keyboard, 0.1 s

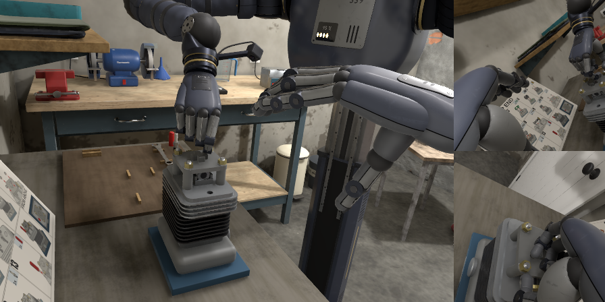R -21 228 577, 0 100 -1, 9 -1 -100, 11, tips 18 29 106, 17 67 106, 7 43 74, -10 40 64, -21 39 58. L 92 120 321, -51 76 39, 60 65 -47, 96, tips 15 12 123, 21 -106 124, 4 -107 125, -13 -107 121, -28 -103 103. Base. Camera 1286, 3 36 93, 100 -7 0

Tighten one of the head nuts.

R> index 0 -1 1
